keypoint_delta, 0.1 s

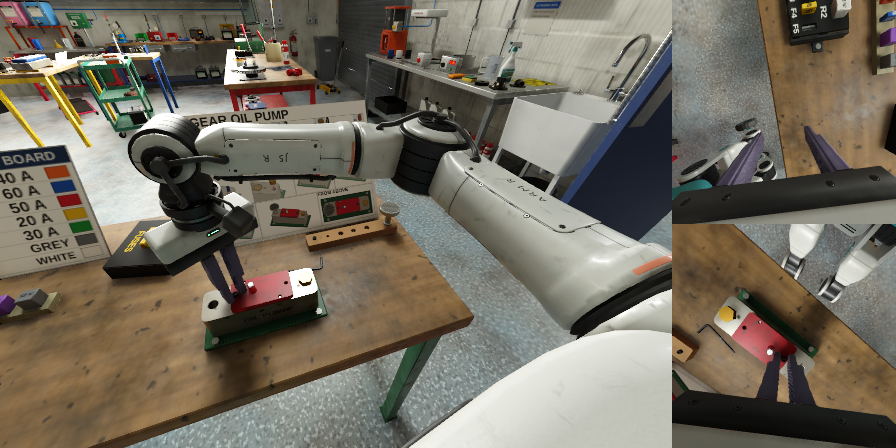R -180 372 259, 0 100 0, -66 0 -75, 14. L -409 337 60, 0 100 0, -30 0 95, 74. Base. Camera 459, 0 65 76, 100 0 0

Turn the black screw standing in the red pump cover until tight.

R501500500492500505508500495 L500500500500500500500500500 B500500500
